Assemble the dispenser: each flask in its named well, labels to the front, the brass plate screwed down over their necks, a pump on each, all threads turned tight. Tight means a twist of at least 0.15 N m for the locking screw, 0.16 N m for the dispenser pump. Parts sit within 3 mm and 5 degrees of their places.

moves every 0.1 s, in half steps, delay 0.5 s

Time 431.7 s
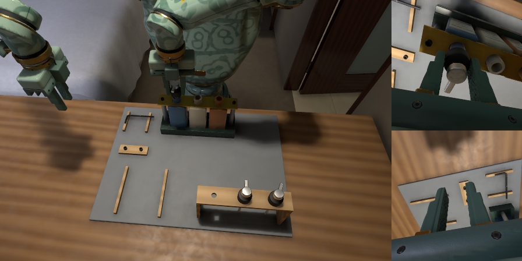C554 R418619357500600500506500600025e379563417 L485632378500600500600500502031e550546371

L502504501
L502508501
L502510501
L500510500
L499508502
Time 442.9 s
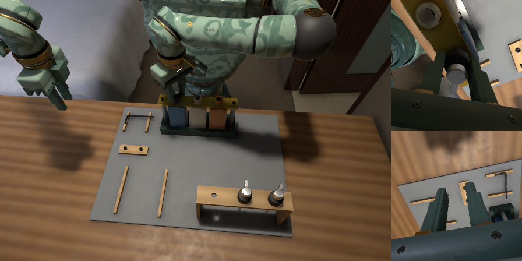C554 R418619357500600500506500600025e379563417 L485636378500600500421501439031e554573359

L500500500499608502500
L500502500499610502500
L500500500500610500500
L502500501500608500500
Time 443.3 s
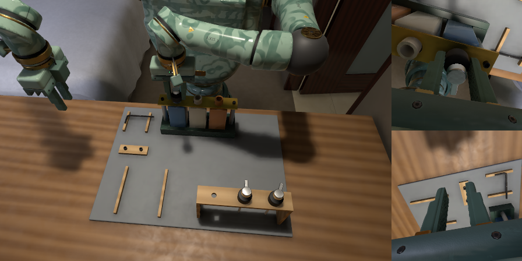C554 R418619357500600500506500600025e379563417 L485636378501600500401501515031e554582358

L502500501500608500500
L502500501500610500500
L502500501500610500500
L500500500500610500500
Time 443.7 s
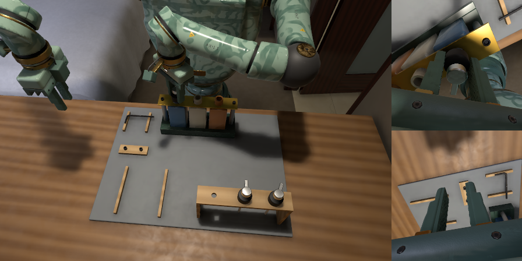C554 R418619357500600500506500600025e379563417 L485636378501600500442501581031e554591358

L500502500500608500500
L501502498500598500500
L501500498500560500500
L501500498500522500500
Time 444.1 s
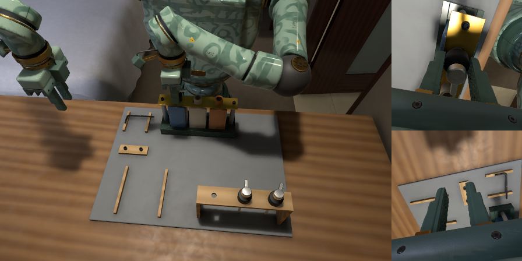C554 R418619357500600500506500600025e379563417 L485636378500600500518500598031e552599359

hold
hold
L500500500500500500515
hold
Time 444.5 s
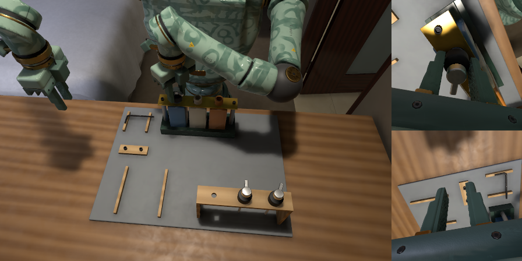C554 R418619357500600500506500600025e379563417 L485636378500600500579500562031e551607361

hold
hold
L500494503500496500500
L502482501500490500500
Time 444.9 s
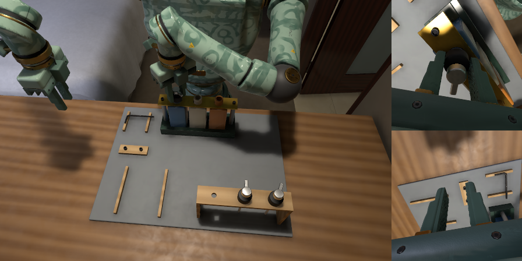C554 R418619357500600500506500600025e379563417 L485636378500600500582500558032e550608362

L502468501500480500500
L500460500500460500500
L500458500500438500500
L500460500500418500500
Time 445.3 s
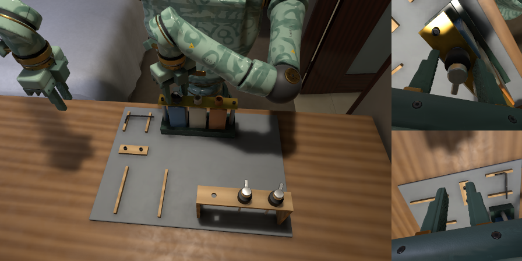C554 R418619357500600500506500600025e379563417 L485636378500600500581500558046e550608362

L502466501502402501500e509434495
L502480501502392501500e512444497
L502492501500388500500e511448499
L500498500500388500500
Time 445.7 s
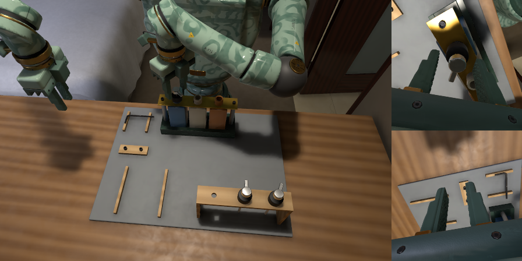C554 R418619357500600500506500600025e379563417 L485629378500600500567500574046e551600360

L500500500500388500500
L500498500500388500500
L500498503500388500500
L500498503500388500500
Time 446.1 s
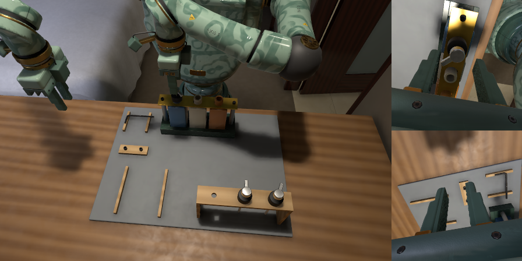C554 R418619357500600500506500600025e379563417 L485624378500600500500500600046e553586358

L500498500500386500500
L500498500500386500500
L500498503500388500500
L500498503500388500500
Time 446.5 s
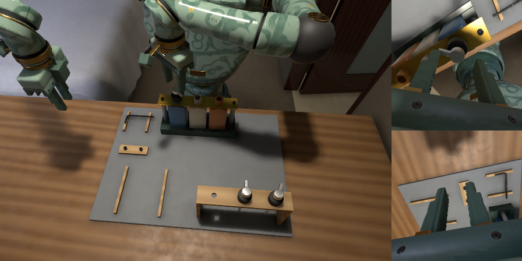C554 R418619357500600500506500600025e379563417 L485624378500600500427500568046e554575359

L502498501500388500500
L500500500500388500500
L499500502500388500500
L500498503500386500500
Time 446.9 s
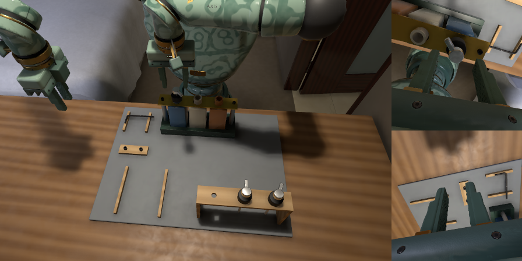C554 R418619357500600500506500600025e379563417 L485624378501600500400501491046e555563362

L500498503500386500500
L502498501500388500500
L502498501500388500500
L502498501502388501500
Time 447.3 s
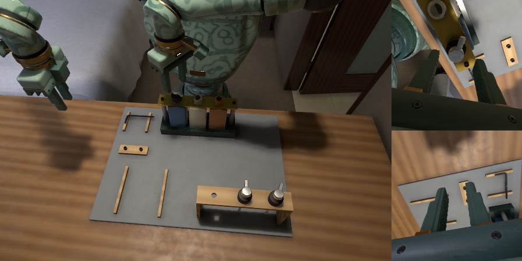C554 R418619357500600500506500600025e379563417 L485624378501600500439500421046e554552366

L499498502499388502500e494478518
L500498500500388500500e498496503
L500500500500386500500e500500500
L500500500500386500500e499498502
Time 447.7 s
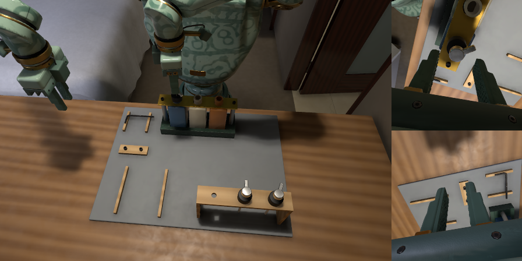C554 R418619357500600500506500600025e379563417 L485624378501600500517500402046e551542373

L500504503500396500500e497500500
L500526503500426500500e495512491
L502548501500458500500
L500554500500478500500
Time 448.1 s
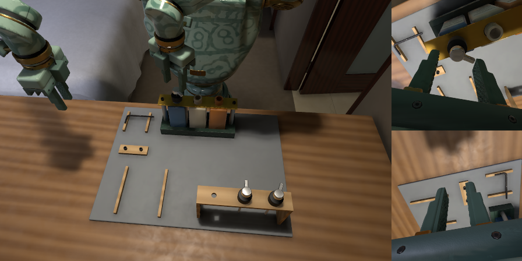C554 R418619357500600500506500600025e379563417 L485624378500600500584500446046e549536378

L500544500499486502500
L500528503499492502500
L500514503500496500460
L502506501500500500460
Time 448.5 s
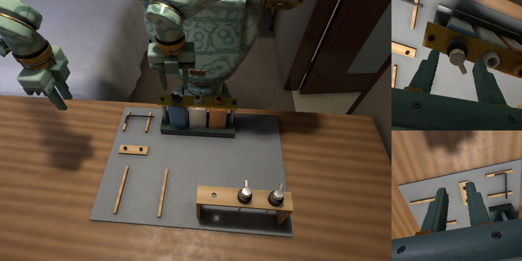C554 R418619357500600500506500600025e379563417 L485628378500600500600500508046e548537377

L500502500500500500460
hold
hold
hold
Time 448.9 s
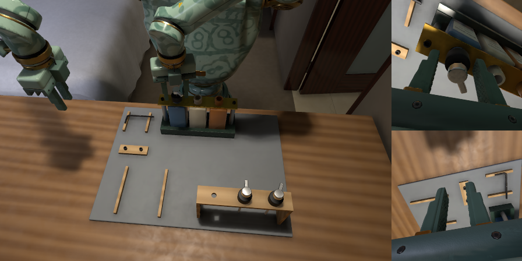C554 R418619357500600500506500600025e379563417 L485636378500600500599500517046e545540376

L500500500500510500500
L500500500500548500500
L500500500500584500500
L500500500500602500500
L500500500500604500500
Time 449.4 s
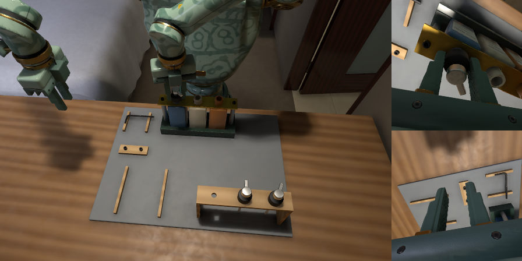C554 R418619357500600500506500600025e379563417 L485636378500600500598500518031e544541375

L500500500500604500500
L500498500500604500500
L500500500499604502500
L500500500499604502500
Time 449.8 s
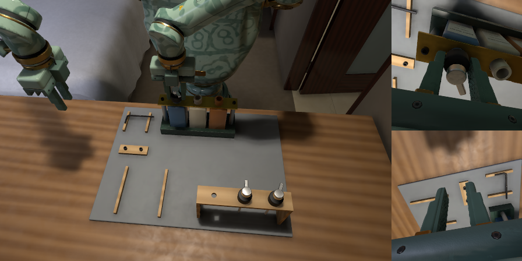C554 R418619357500600500506500600025e379563417 L485636378500600500599500486031e547544372

L500500500500604500500
L500500500500604500500
L500500500499604502500
L500500500499606502500
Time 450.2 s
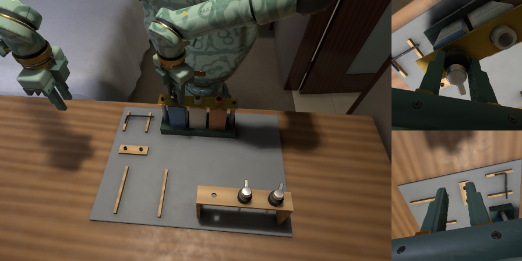C554 R418619357500600500506500600025e379563417 L485636378501600500562500421031e551554366

L500500500499606502500
L500500500497604500500
L500500500497604500500
L500500500499604502500
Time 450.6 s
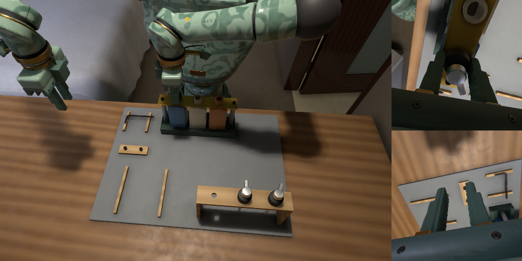C554 R418619357500600500506500600025e379563417 L485636378500600501490501400031e553564362

L500502500499604502500
L500502500499598502500
L500500500500580500500
L500500500500562500500
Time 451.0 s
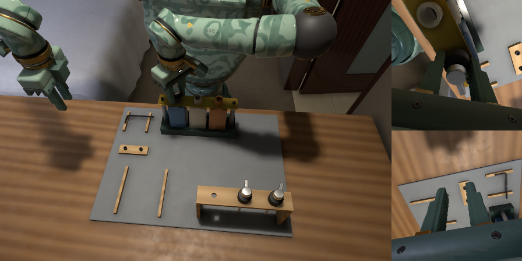C554 R418619357500600500506500600025e379563417 L485636378500600501424501436031e554573359

L500500500499548502500
L500500500499540502500
L500500500500532500500
L500502500500526500500
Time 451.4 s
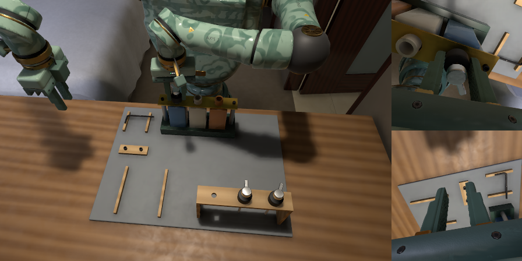C554 R418619357500600500506500600025e379563417 L485637378500600500400500505031e554582358

L500502500500520500500
L500500500500514500500
L500500500500508500500
hold
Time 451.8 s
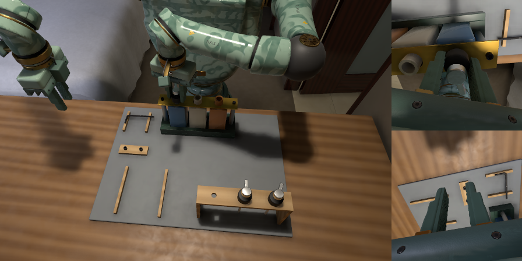C554 R418619357500600500506500600025e379563417 L485637378501600500409501542031e554586358

hold
L500500500500500500515
hold
hold
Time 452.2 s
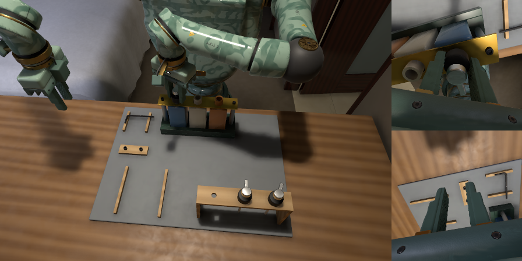C554 R418619357500600500506500600025e379563417 L485637378501600500416501555031e554588358

hold
L500494503
L500480503
L502458501
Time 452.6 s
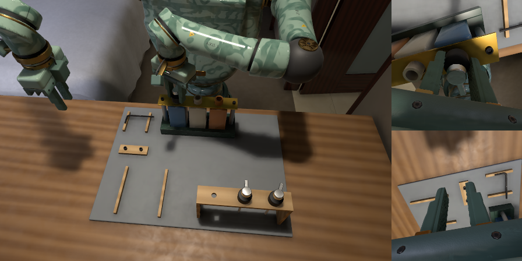C554 R418619357500600500506500600025e379563417 L485637378501600500417501556040e554588358

L502428497
L509408489500496500500
L525416461500488500500
L542442429500480500500
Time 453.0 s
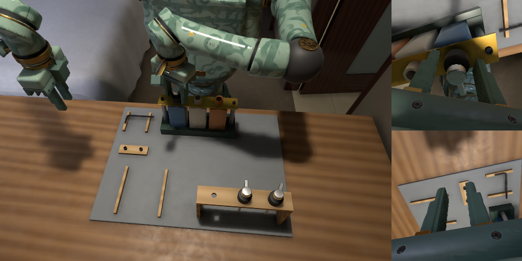C554 R418619357500600500506500600025e379563417 L485636378501600500417501556046e554588358

L555472406500474500500
L561494398500470500500
L562506399500470500500
L564510398498470499500
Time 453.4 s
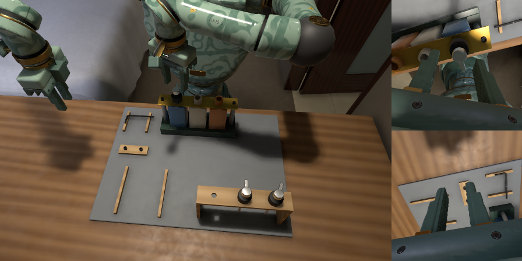C554 R418619357500600500506500600025e379563417 L486621376500600500416501554046e555576359

L562512396498470499500
L561512398498470499500
L561512398498470499500
L561512398498468499500
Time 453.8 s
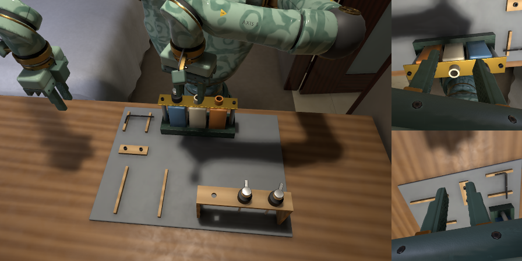C554 R418619357500600500506500600025e379563417 L497615356500600500407500537046e567572359

L561514398500468500500
L560516400498470499500
L554526410498474499500
L543536427498480499500
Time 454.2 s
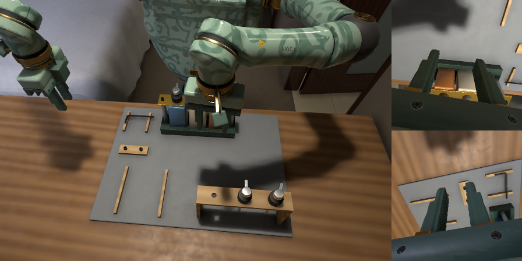C554 R418619357500600500506500600025e379563417 L508617337500600500402500519046e576576360

L525540458497488500500
L507536485
L498520499
L499506502498500499500
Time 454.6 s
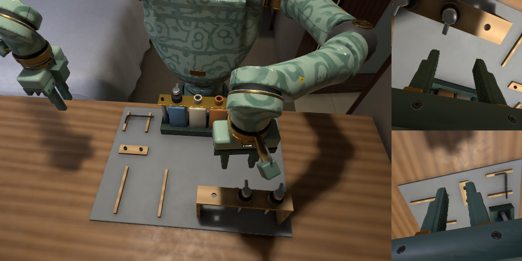C554 R418619357500600500506500600025e379563417 L522621312500600501400500494046e576579359

L499500502
hold
L499504502
L499520502
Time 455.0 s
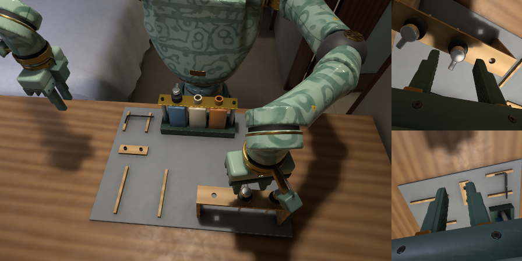C554 R418619357500600500506500600025e379563417 L527628304500600501401500486046e574584359

L499538502500502500500
L499548502
L499544502
L500532500
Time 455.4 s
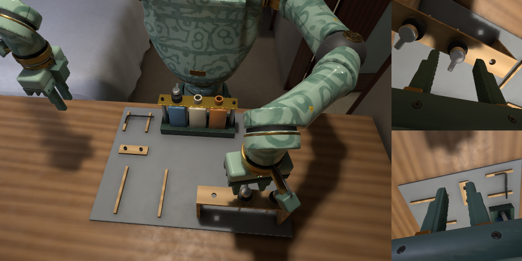C554 R418619357500600500506500600025e379563417 L527629305500600500401500486046e574584359

L502520501
hold
L499502502
L499498502500500500460
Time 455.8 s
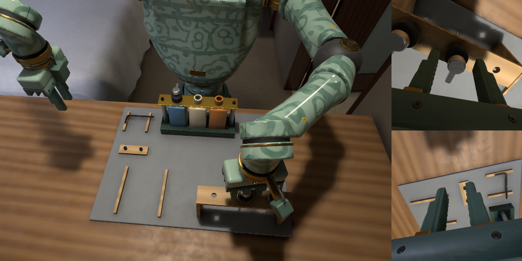C554 R418619357500600500506500600025e379563417 L526637305500600500401500487046e574588359

L499498502500500500460
L502498501500500500469
hold
hold
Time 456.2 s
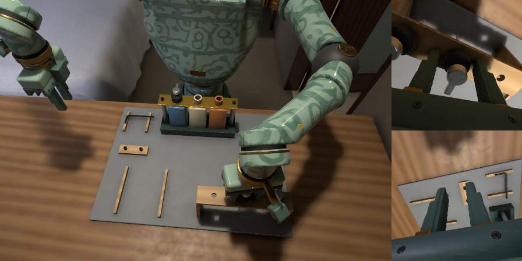C554 R418619357500600500506500600025e379563417 L526641305500600500401500487046e574591359

hold
L500480500500488500500
L500456500500472500500
L499422502500450500500
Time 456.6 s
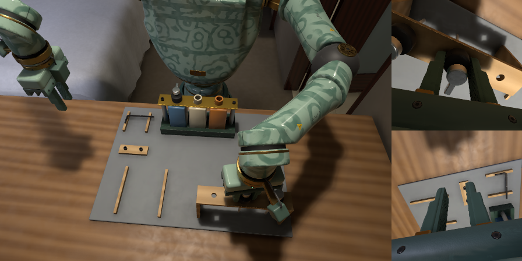C554 R418619357500600500506500600025e379563417 L526641305500600500401500487031e574591359

L499398502498434499500
L499382502498424499500
L498380509500418500500
L488394531500408500500
L476418560500400500500
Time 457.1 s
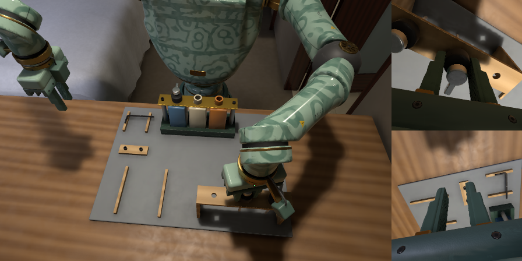C554 R418619357500600500506500600025e379563417 L526637304500600500403500478031e574589359

L467448588502398501500
L460472608502398501500
L457490618502398501500e528430536
L456496620502398501500
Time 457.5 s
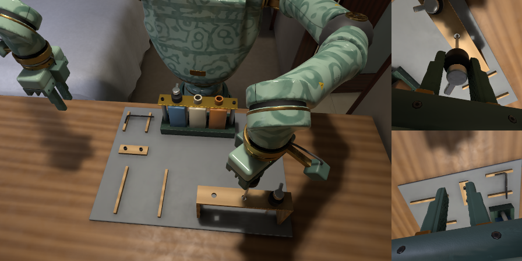C554 R418619357500600500506500600025e379563417 L526614305500600500428500431031e572573360

L456498620502398501500
L456500620503398502500
L456506620503398502500
L456510620502400501500e474442540
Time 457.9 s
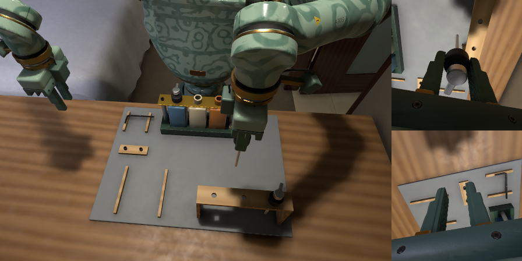C554 R418619357500600500506500600025e379563417 L520601322500600499493499400031e577558365

L456516613502404501500e469462527
L461520604502412501500e471482511
L469518580502434501500e476490505
L480512553502456501500e482494504
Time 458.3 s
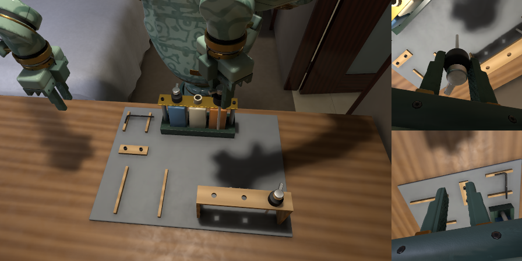C554 R418619357500600500506500600025e379563417 L511601346500600499563499422031e578542373

L489506527502478501500e492498501
L497502510
hold
hold
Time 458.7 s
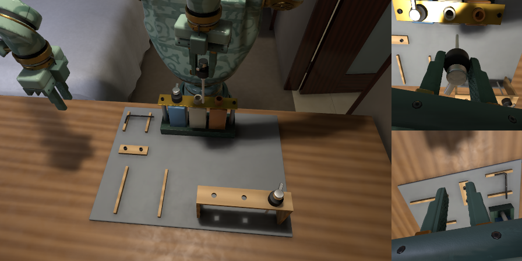C554 R418619357500600500506500600025e379563417 L503604370501600499598499481031e572533380

L500510500
L500522500
L500538500
L502552501
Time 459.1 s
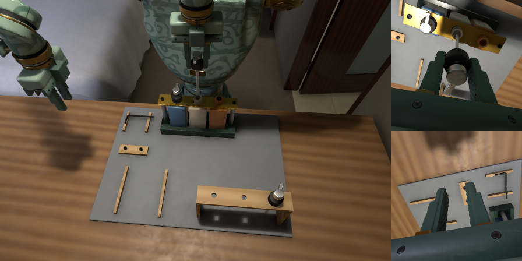C554 R418619357500600500506500600025e379563417 L500606377500600500600500501031e570532380

L500566503
L502572501
L502572501
L502564501
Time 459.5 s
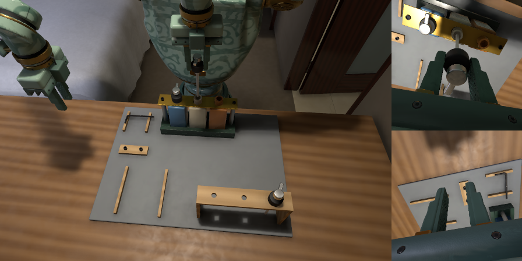C554 R418619357500600500506500600025e379563417 L500608377500600500600500501031e569533379

L500548503499500502500
L499528502
L500512500
hold
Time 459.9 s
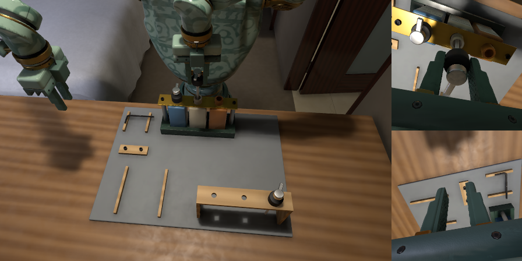C554 R418619357500600500506500600025e379563417 L500621377501600500600499501031e567539375

hold
hold
L502500501
L502504501
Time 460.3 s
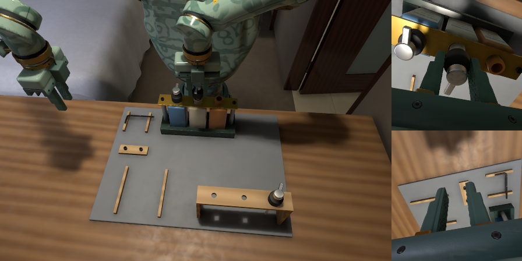C554 R418619357500600500506500600025e379563417 L500632377500600500600500501031e564543371

L502506501
L500508503
L499508502
L500508500
L500500500
